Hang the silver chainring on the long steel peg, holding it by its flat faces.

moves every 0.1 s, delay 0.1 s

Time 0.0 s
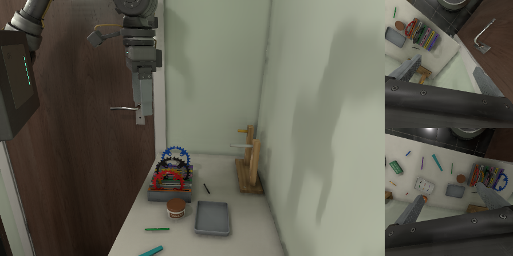C520 R472535384500600500465500594110e440457330 L458512484500600500465500594110e385437495

hold
B503500496
B511500485
B521499469
R503502499 B532499455
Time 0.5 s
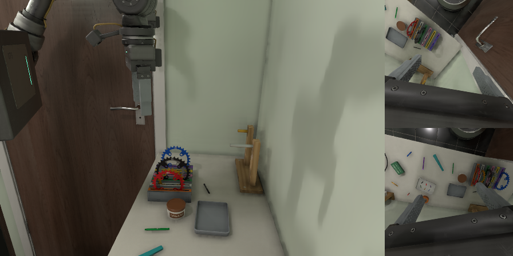C520 R472534381500600500468500595110e440457329 L461512481501600500468500595110e388437495

L506502498 B540498445
R504502498 B547497435
L502501498 B550497429
B552497428
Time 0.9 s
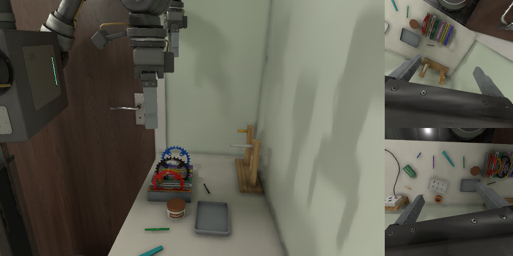C520 R481535363500600500485500599110e439457319 L487512463500600500485500599110e414437491

R498499499 B551497428
B547497434
B541497443
B533498454
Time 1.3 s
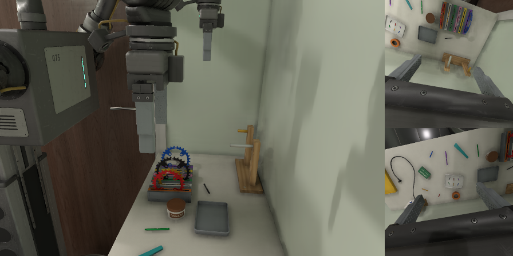C520 R485535340500600500506500600110e435457305 L513513437500600500506500600110e447437478

R498499502 B524499468
L496498503 B513499483
hold
R498498503 L497499504
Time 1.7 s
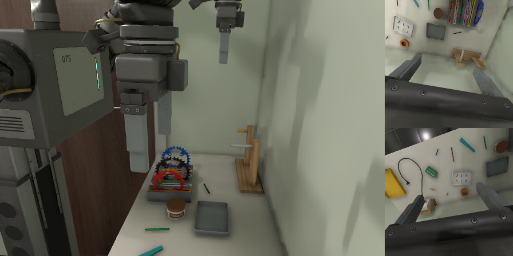C520 R486535330500600500514500599110e432457299 L521513425500600500514500599110e462437470

hold
hold
L502500499
hold
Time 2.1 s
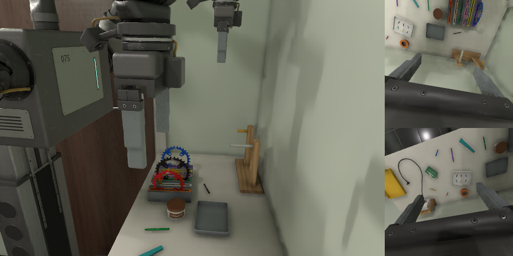C520 R486535331500600500514500599110e432457299 L520512426500600500514500599110e462437470

hold
hold
L493509505500500500488 B500500500
L487521509500499500476
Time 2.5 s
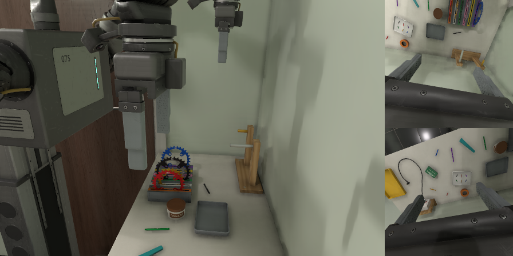C520 R486535331500600500514500599110e432457299 L521512426500600500514500599110e462437470

L481531513499499500500
L477537516499498500465
L474541518499498500500e515504530
L474541519499498500482e523510533
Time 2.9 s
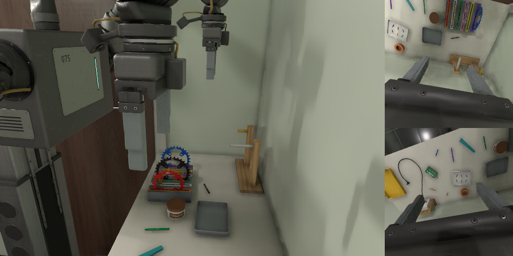C520 R486535331500600500514500599110e432457299 L512526431500600499512501599075e463436478

L474541519e527515533
L475542518499499501489e526516527
L475542517499498501500e521515519
L474541517499498500488e520516515
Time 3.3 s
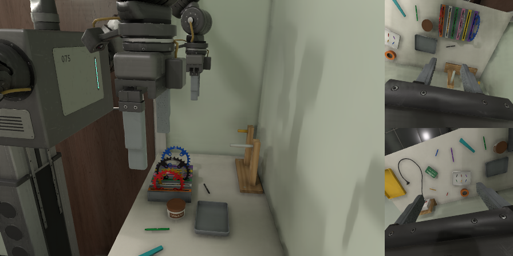C520 R486535331500600500514500599110e432457299 L501544439500600498510502599051e473441491

L473541517499498500500e525523516
L475540517499499500489e528527513
L477542516499499501500e528529507
L480542514499498501488e529534504
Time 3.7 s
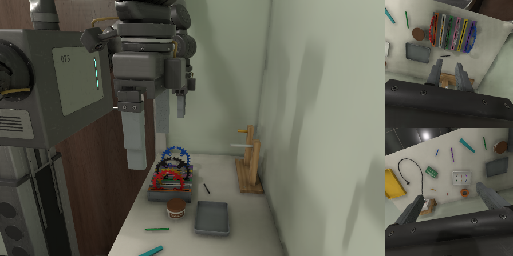C520 R486535331500600500514500599110e432457299 L491561446500600496508504600028e483450497

L482543512e529537499
L484543509499499500500e526537494
L488541507e526541494
L492537504500499500500e524543495
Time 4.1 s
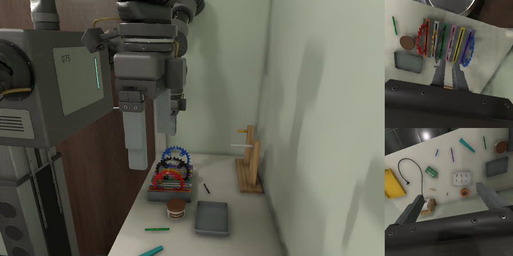C520 R486535331500600500514500599110e432457299 L483580450500600495506505600016e495465497

L496528502500499500500e516531495
L498517501
L499507500
hold
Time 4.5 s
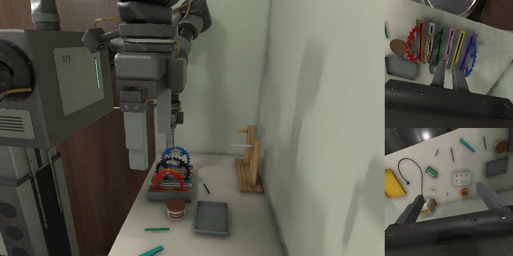C520 R486535331500600500514500599110e432457299 L482590451499600495505505600016e502478495

hold
L500500500
L500502500500499500500
L501511500
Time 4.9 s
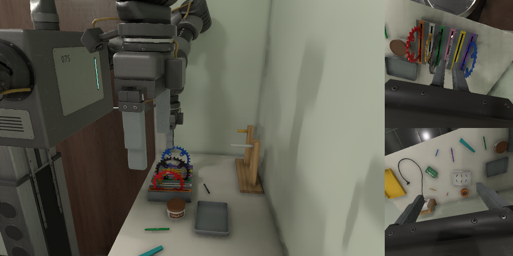C520 R486535331500600500514500599110e432457299 L482590451500600495505505600016e503479495

L502520500e510526500
L502524500e513534504
L502522500
L501519500
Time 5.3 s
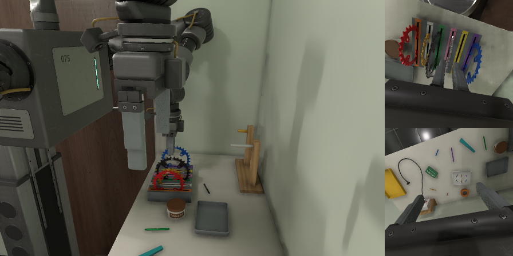C520 R486535331500600500514500599110e432457299 L482598451499600495504505600016e506488495

L500515499
L499508499
hold
hold
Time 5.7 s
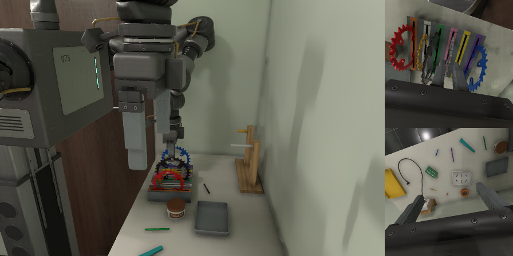C520 R486535331500600500514500599110e432457299 L483603450500600495504505600016e508494494

L500500501499500500484
hold
hold
hold
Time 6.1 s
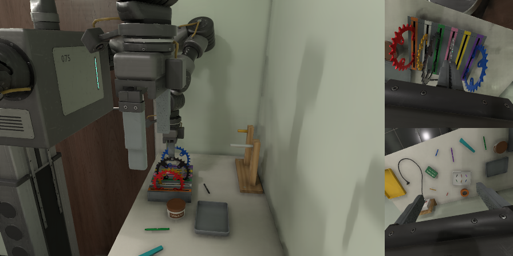C520 R486535331500600500514500599110e432457299 L483603450500600494504506600002e508495495

hold
hold
L499491499502500500500
L499481498505500500500
L500471497508500499500
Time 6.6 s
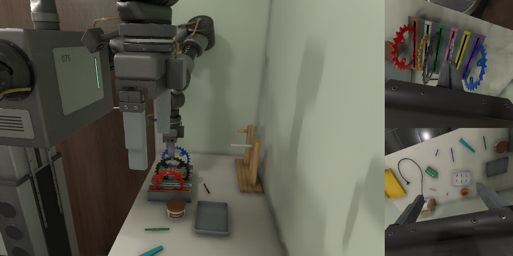C520 R486535331500600500514500599110e432457299 L483601450500600496504504600002e508494494

L500469496510499499500
L499470496509496499500
L500472497508492499500
L502474498505487498500e487473492
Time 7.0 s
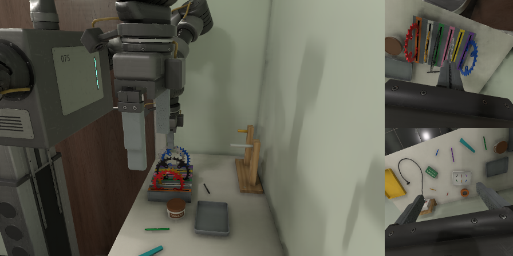C520 R486535331500600500514500599110e432456299 L482589449501600508500492600002e503481485

L505476499502484498500e488476500
L508478499501482497500
L511480499501482497500
L516484499501482497500
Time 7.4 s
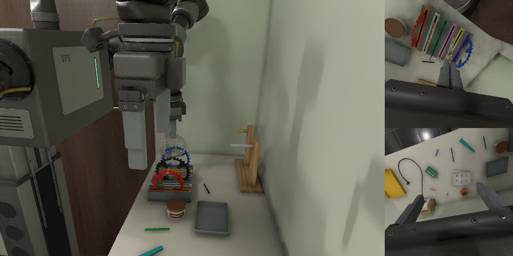C520 R486535331500600500514500599110e432456299 L485579448502599512476488596002e498470484

L520487499500482497500
L522493499500481497500
L523497499500481497500
L523501500501482497500
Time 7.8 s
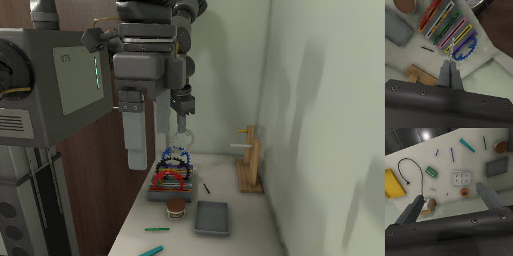C520 R486535331500600500514500599110e432456299 L493574448502599514451489586002e497467487

L524503499501482496500
L523504499501482496500
L523504499501482497500
L523505500500482497500e502506497
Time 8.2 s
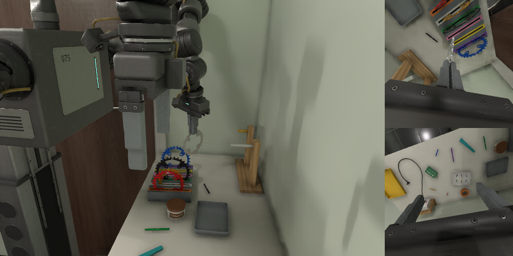C520 R486535331500600500514500599110e432456299 L502575447503599515432491572002e498470487

L523505500500482496500
L523505499500482496500
L523505499501482497500
L523505499501482497500
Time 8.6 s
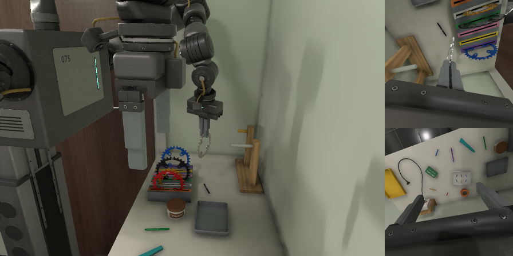C520 R486535331500600500514500599110e432457299 L513578447503599517413494548002e500473486

L523505499501481497500
L523505499500482496500
L522504500500482496500
L519504500501484497500
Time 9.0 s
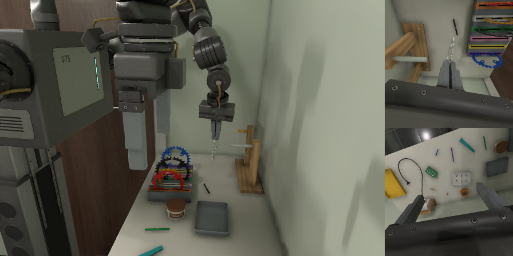C520 R486535331500600500514500599110e432457299 L523580447502598519403498524002e502477483

L515503499501487498500
L509502499
L503501500500498499500
hold
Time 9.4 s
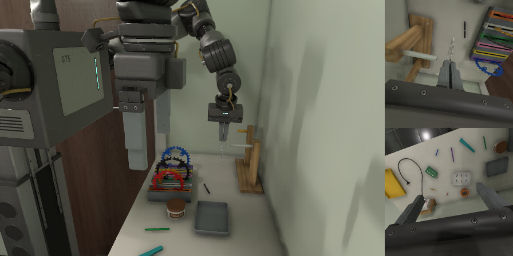C520 R486535331500600500514500599110e432457299 L528581447501598520400500509002e503481481

hold
hold
hold
L509499499
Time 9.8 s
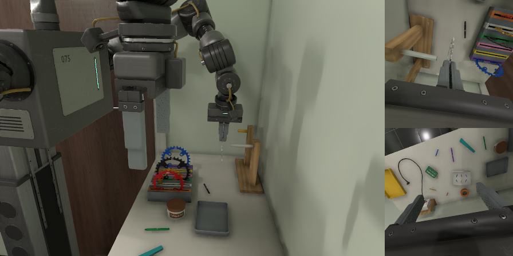C520 R486535331500600500514500599110e432457299 L528581447502598520400500509002e503481481

L519500498
L525501497
L528501496
L529501497e503514488
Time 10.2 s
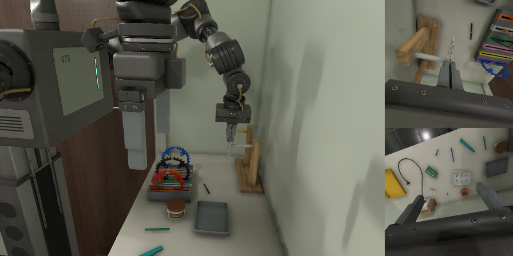C520 R486535331500600500514500599110e432457299 L536581446501598520400500508002e503483478

L527502497e503516488
L519506498
L510510499
L504509500
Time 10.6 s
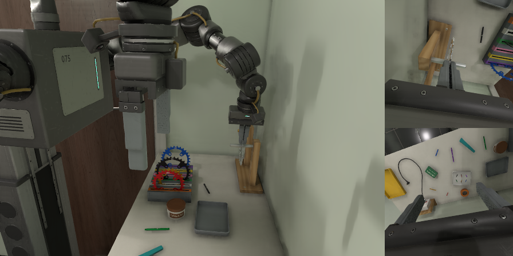C520 R486535331500600500514500599110e432457299 L545583445501598520400500508002e504488473

L501506500
hold
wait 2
L500500500
hold
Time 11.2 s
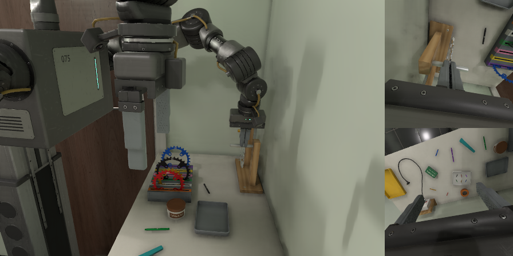C520 R486535331500600500514500599110e432457299 L546585445502598520400500509002e505491472

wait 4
L500500501500500500518
hold
hold
L500500500
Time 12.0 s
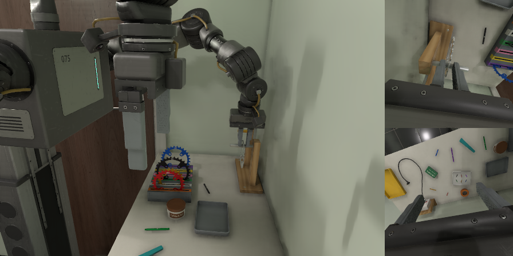C520 R486535331500600500514500599110e432457299 L546585446502598520400500509020e505491472

L500499500
L500491500
L499480500500500500505
L495471500
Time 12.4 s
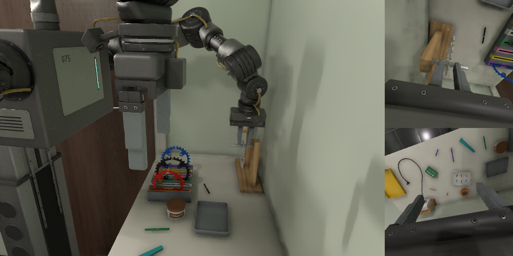C520 R486535331500600500514500599110e432457299 L546583446502598520400500509025e504490472

L489466501500500500529
L476469503
L463478505500500500540
L456484505500500500527
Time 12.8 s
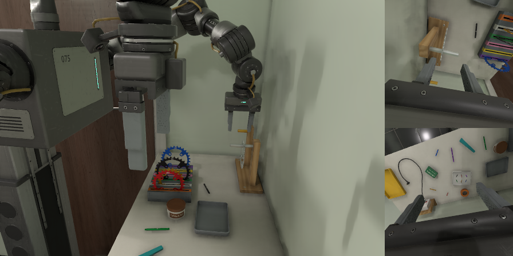C520 R486535331500600500514500599110e432457299 L541571446502598520400501509053e501480476

L456488505500500501522
L465492504
L476495502
L489497501
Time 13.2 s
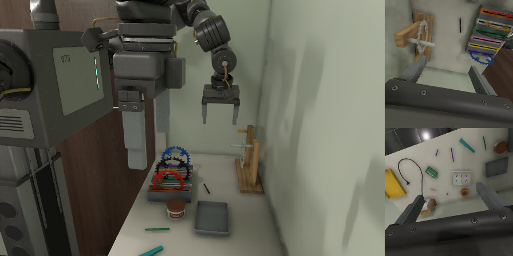C520 R486535331500600500514500599110e432457299 L523565448502598520400501509090e499472485

hold
L499500500
hold
hold
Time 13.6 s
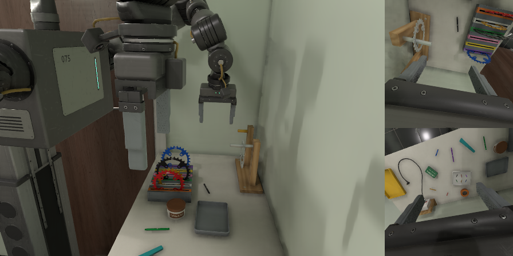C520 R486535331500600500514500599110e432457299 L521565448502598520400500509090e499472486

hold
hold
hold
hold
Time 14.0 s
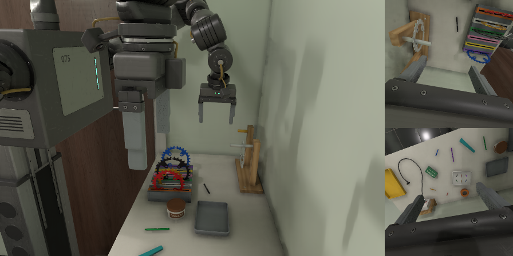C520 R486535331500600500514500599110e432457299 L521565448502598520400500509090e499472486

done
